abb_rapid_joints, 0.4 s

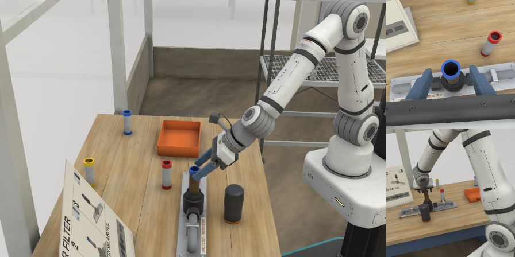R joints -11 17 118 -73 27 -78, 628 17 957, 61 -32 -73, -47 -89 0, 62. Torso joints 416. Camera 1075 988 1676, -35 -80 -48, -92 39 3
MoveAbsJ [-11.5,17.3,118.2,-73.4,26.8,-77.7], vmax, fine, tool0;
g_MoveTo 61.7;
Set_torso [415.9];

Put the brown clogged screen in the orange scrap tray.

MoveAbsJ [-10.0,20.4,116.7,-77.0,25.5,-75.0], vmax, fine, tool0;
g_MoveTo 46.8;
